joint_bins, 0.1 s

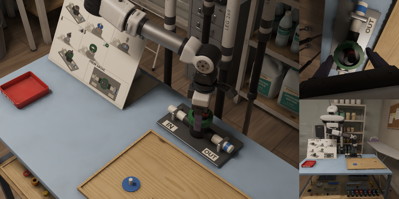R joints 4 101 -100 115 -85 76 -10, 515 354 87, 1 0 -100, 87 49 0, 90. Torso joints 672. Base. Camera 1258 893 1018, -51 -52 -69, -71 70 -1

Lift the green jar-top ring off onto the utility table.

128 128 128 128 128 128 128 116 128 128 128 128
